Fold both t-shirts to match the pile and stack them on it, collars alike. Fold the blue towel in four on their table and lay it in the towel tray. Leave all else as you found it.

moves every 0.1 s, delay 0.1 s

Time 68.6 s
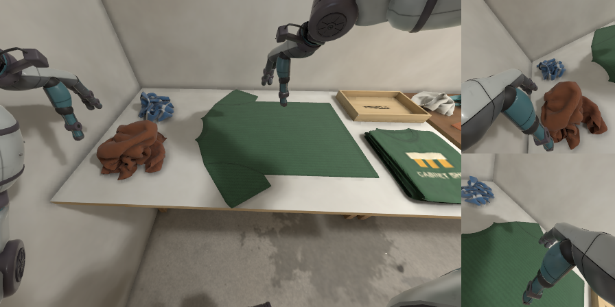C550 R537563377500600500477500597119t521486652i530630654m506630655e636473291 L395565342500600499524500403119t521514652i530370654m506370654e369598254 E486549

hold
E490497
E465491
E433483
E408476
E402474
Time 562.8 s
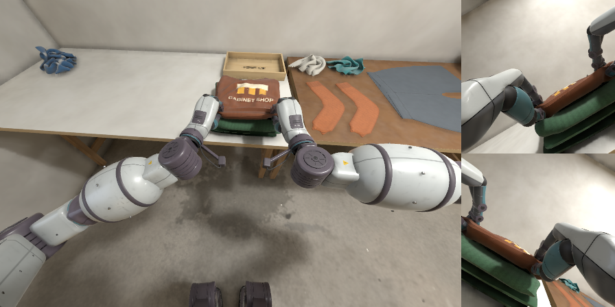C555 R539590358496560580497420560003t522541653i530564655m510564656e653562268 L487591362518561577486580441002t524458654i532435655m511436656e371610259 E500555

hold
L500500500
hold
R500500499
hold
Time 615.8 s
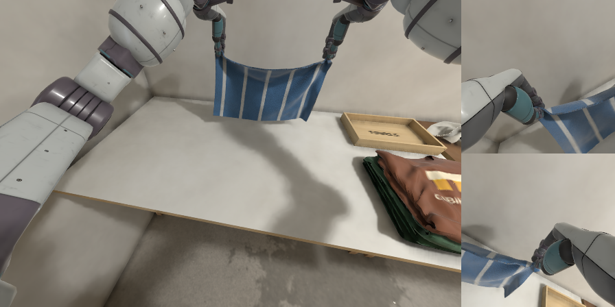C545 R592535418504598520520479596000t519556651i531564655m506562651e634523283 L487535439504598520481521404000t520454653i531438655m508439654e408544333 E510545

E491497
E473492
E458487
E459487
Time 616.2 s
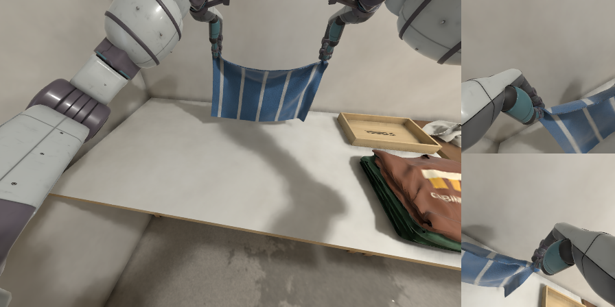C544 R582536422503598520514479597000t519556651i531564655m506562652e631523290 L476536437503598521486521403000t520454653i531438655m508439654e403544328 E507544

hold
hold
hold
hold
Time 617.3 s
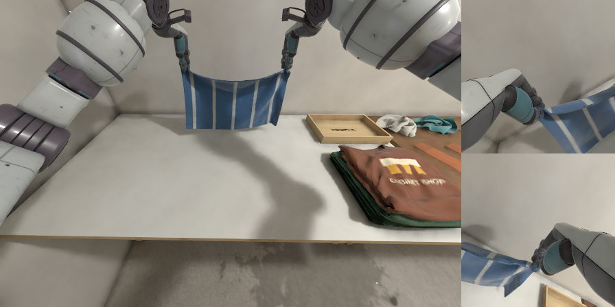C542 R558537429501598521503479598000t519556651i531564655m506562652e623525304 L450538431501598521498521402000t520454653i531438655m508439654e390546314 E500542

R501508490 L499507490
R501510488501500500500 L498509488501500500500
R501512486501499500500 L498512485
R501514484501499500500 L498514483501499500500
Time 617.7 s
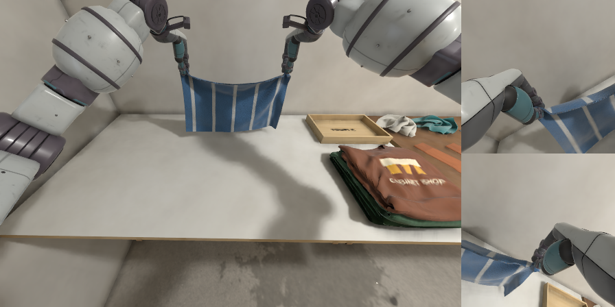C542 R558541425501597523502477597000t519556651i531564655m506562652e628528301 L450541427501597523498523403000t520454653i531438655m508439654e386550311 E500542

R501516481502500500500 L498516481502499500500
R501518478502500500500 L499518478
R501518477502500500500e518507484 L498519477501500500500
R500518477502500500500 L499519476502500499500e481514483
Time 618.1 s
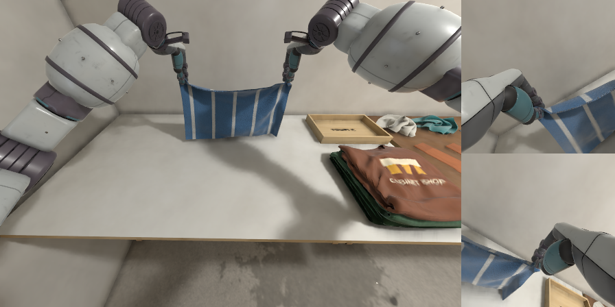C542 R558548416501597526502474597000t519556651i531564655m506562652e635531295 L449548418500597526498526403000t520454653i531438655m508439654e379557305 E500542

R500519476 L499520476502500499500
R500519476502499500500 L499518476502500500500
R500520476502500500500 L499520477501500500500
R500520477502500500500 L499519477502500500500
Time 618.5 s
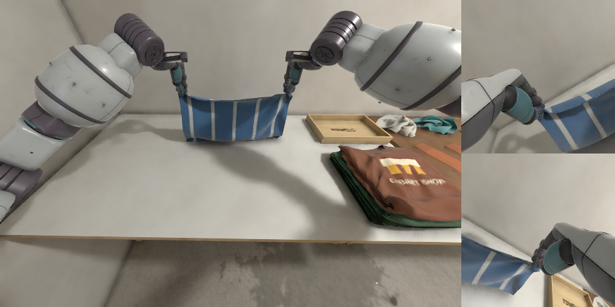C542 R558556406501596529502471596000t519556651i531564655m506562652e641536289 L449556408501596529499529404000t520454653i531438655m508439654e372563298 E500542

R500519477502500500500 L499519477
R500519477 L499520477501500500500
R500519477501500500500 L499520477501500500500e485509482
R501521478501500500500 L499520477502500500500
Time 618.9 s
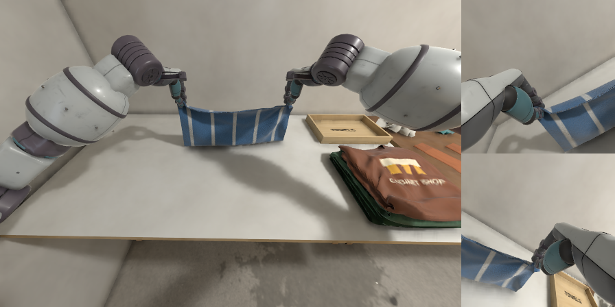C542 R558564397501595532502468595000t519556651i531564655m506562652e646540282 L449564399500595532499532405000t520454653i531438655m508439654e366568291 E500542

R500521478502500500500 L499520478
R500521478e511506485 L499521478501500500500
R500520478502500500500 L500521478501500500500
R500521478 L499521478502500500500
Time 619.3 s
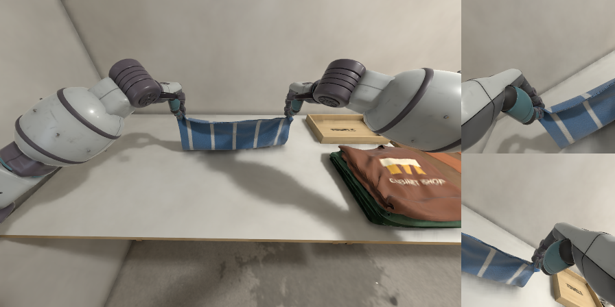C542 R558572388501594535502465594000t519556651i531564655m506562652e651543276 L448572390500594535499535406000t520454653i531438655m508439654e361573283 E500542

R499521478501500500500 L500521478
R500520478501500500500 L499521478501500500500e487506480
R500521478502500500500 L499520478502500500500e487505480
R500520478 L499520477e487505480
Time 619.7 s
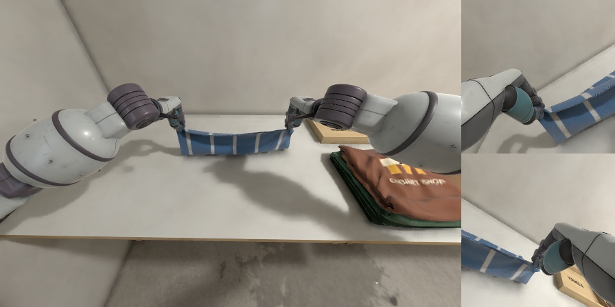C542 R558581379501593537502463593000t519556651i531564655m506562652e654547270 L448581381501593537499537407000t520454653i531438655m508439654e355576275 E500542

R500521477502500500500 L500521477501500500500
R499520478 L500520478502500500500
R500521477502500500500 L500520477502500500500
R499520477502500500500e507505486 L499520477502500500500
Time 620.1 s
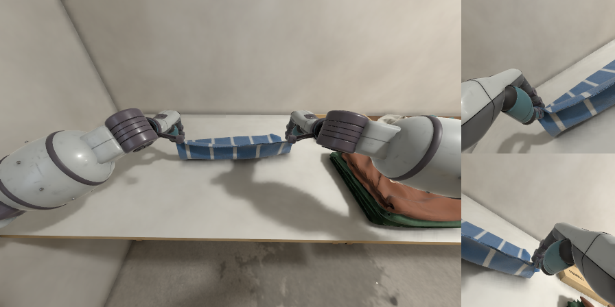C542 R558588371501592539502461592000t519556651i531564655m506562652e656549265 L448588373501592540498540408000t520454653i531438655m508439654e352578269 E500542

R500520477502500500500e507503486 L499520477
R500519478502500500500 L499520477502500500500
R499520477 L499519477502500500500
R499519476502500500500 L500518476502500500500
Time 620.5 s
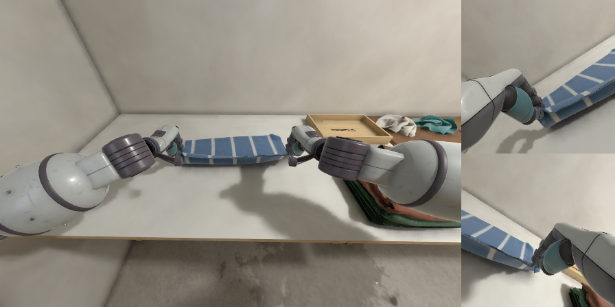C542 R557597360500591542502458591000t519556651i531564655m506562652e660552258 L448597362501590543498543410000t520454653i531438655m508439654e348581258 E500542

R500517476 L500517475502500500500e491500481
R500516476502500500500 L500516475
R500514477 L499514477501500500500
R500512479501500499500 L499512479501500500500
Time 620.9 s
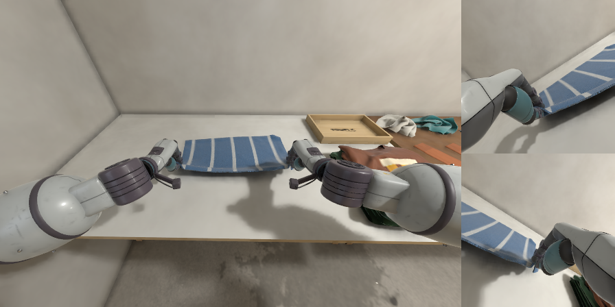C542 R558604350500589545502455589000t519556651i531564655m506562652e662555252 L448604352501589545498545411000t520454653i531438655m508439654e344581251 E500542

R499509482 L499510483
R500509485501500500500 L500508485501500500500
R500507488 L500507488
R500506491 L500505490
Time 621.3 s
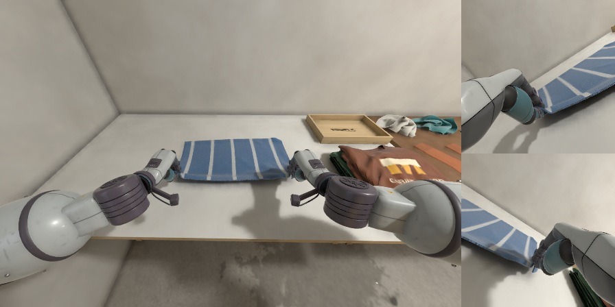C542 R557607344501589546502454589000t519556651i531564655m506562652e663556249 L447607346501588547498547412000t520454653i531438655m508439654e343582246 E500542

R500503494 L500503493
R500502496 L500502496
hold
R500501499501500500500
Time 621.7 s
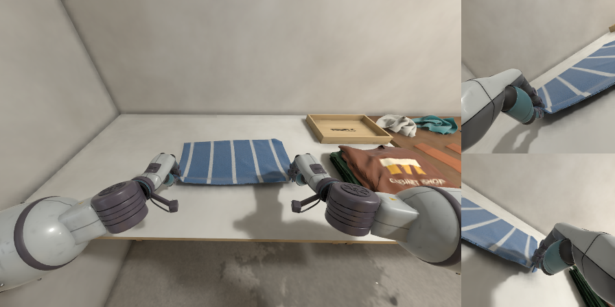C542 R557608342501589546502454589000t519556651i531564655m506562652e663556248 L447608344501589546498546411000t520454653i531438655m508439654e342582244 E500542

hold
L500500500501500500500
hold
hold
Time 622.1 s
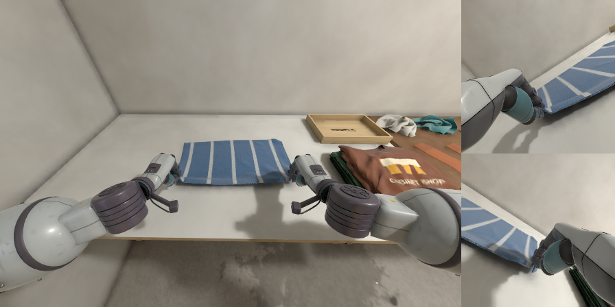C542 R557608342501588547502453588000t519556651i531564655m506562652e663557248 L447608344501588547498547412000t520454653i531438655m508439654e342582244 E500542

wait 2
R500499500
R500498501499500500500 L500499501499499500500
R500497502498499500500e499494503 L500498501498499500500
R500497503498499500500 L500497502
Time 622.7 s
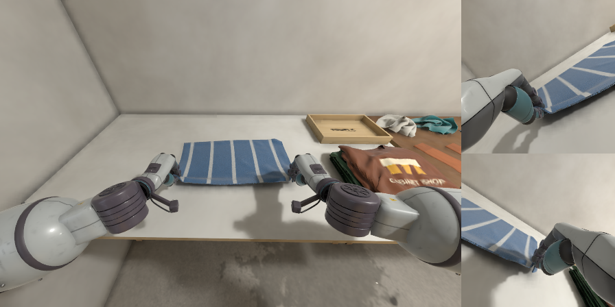C542 R557608342501589546502454589000t519556651i531564655m506562652e663557248 L447608344501589546499546411000t520454653i531438655m508439654e342582244 E500542

R500495504497499500500 L500496503497500500500
R500494505496499500500 L500494504496499500500
R500492507496499500500 L500493505495499500500
R500492508495499500500 L499492507495499500500e503495513
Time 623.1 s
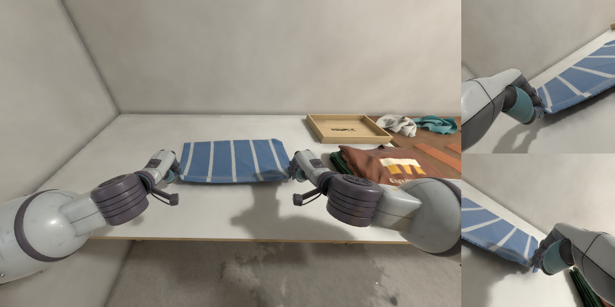C542 R557605344500591542500458591000t519556651i531564655m506562652e663554250 L447606345500591542500542409000t520454653i531438655m508439654e343581248 E500542

R500491510494499500500 L499491508494498500500e503494515
R500489512493499500500 L499490509494498500500
R500489513493498500500 L500489510493498500500
R500489514492498500500 L500490511492498500500
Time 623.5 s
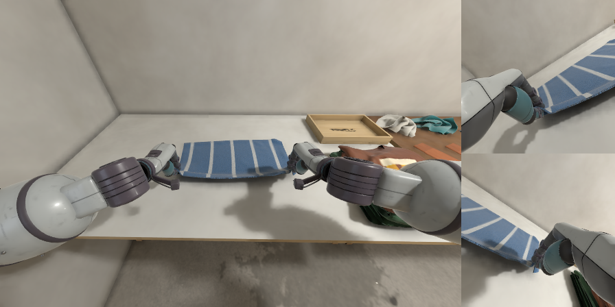C542 R557602348499594533499467594000t519556651i531564655m506562652e662551253 L447602348500594533502533406000t520454653i531438655m508439654e345580254 E500542

R500489514492498500500 L500490512492499500500
R499488515492499500500 L500490513492499500500
R499488517492499499500 L500489514492500500500
R499488518492500499500 L499489514492500500500
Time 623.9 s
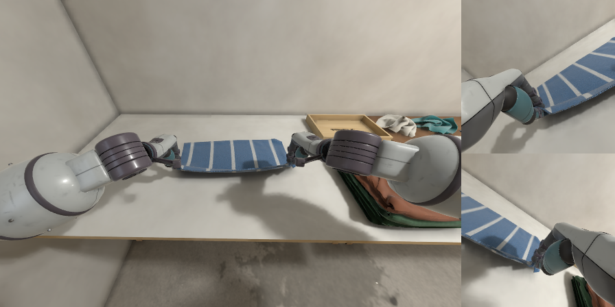C542 R557597354499598522497478597000t519556651i531564655m506562652e660548259 L447598353499597522503522403000t520454653i531438655m508439654e349579262 E500542

R499488519492500500500 L499489515492500500500
R500487520493500500500e492491518 L500489516492500500500
R500488520492500500500e490490520 L500489518492500500500
R500489520492500499500 L499491518492500500500
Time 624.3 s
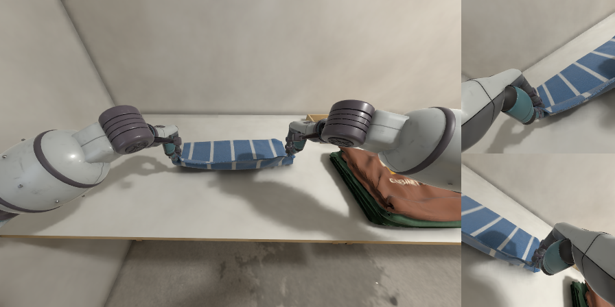C542 R557592362499599511497489599000t519556651i531564655m506562652e656545267 L447594359499599511503511401000t520454653i531438655m508439654e353577271 E500542

R498490521492500500500 L499491518493500500500
R499492522493500500500 L499493518493500500500
R499494522493500500500 L500494518492500499500m499511494
R500496521492500499500 L500496519492500499500e513494519
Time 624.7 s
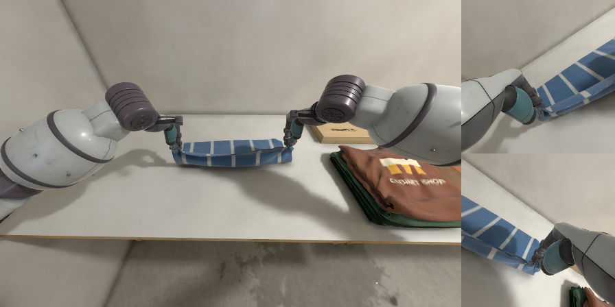C542 R556589370500600500496500600000t519556651i531564655m506562652e651544275 L447591366500600500503500400000t520454653i531438655m507439654e358576278 E500542

R500498521492500499500 L500499519492499500500e512494518
R499499522492500500500 L499500519493499500500
R499501522493500500500 L500501519493500500500
R500501523493500499500e484496520 L500501519492500500500
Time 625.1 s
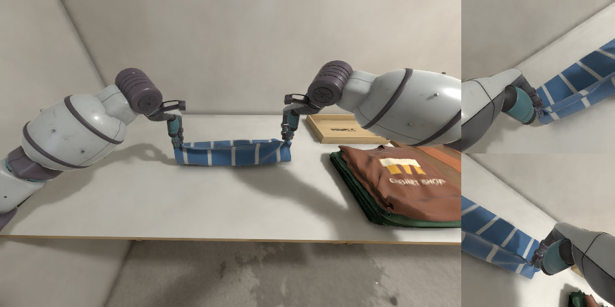C542 R556589378500599488496512599000t519556651i531564655m506562652e645543284 L446591373501599488504488401000t519454653i531438655m506439654e363574286 E500542

R500502523493500499500e483496520 L500502519492500500500
R499503523492500500500e482498520 L500503520493500500500
R499504522492500500500e481500520 L500504520493500500500
R500504522493500499500e481497520 L500504519493500500500
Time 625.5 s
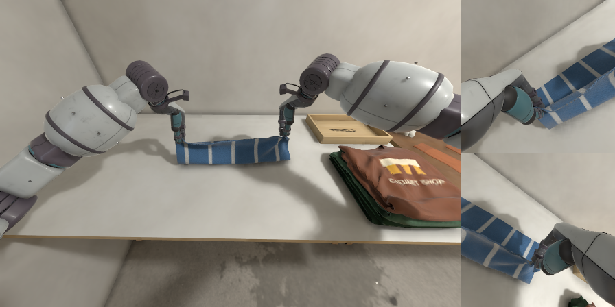C542 R556590387500597476496524597000t519556651i531564655m506562652e638542292 L446592381501597477504477403000t519453653i531438655m506439654e370573293 E500542

R500504521493500499500 L500504519493500500500
R499505521493500499500 L499504518492500500500
R499506521493500500500 L500505518492500500500
R499509521493500500500 L500508518493500500500
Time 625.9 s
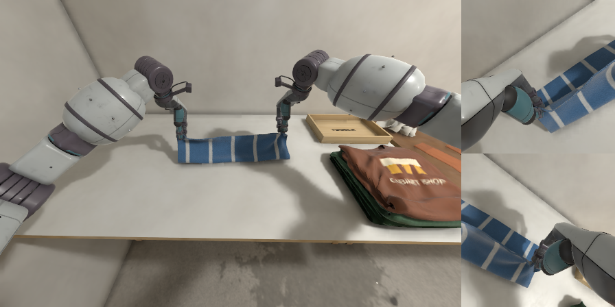C542 R556592395501594466496534594000t519556651i531564655m506562652e629541300 L446593388501594466503466406000t519453653i531438655m506439654e377571299 E500542

R500513520493500499500 L500511517493500500500
R499516518493500499500 L499514516494500500500
R499517517494500499500 L499516515494500500500
R499518515494500499500 L500516514494500500500
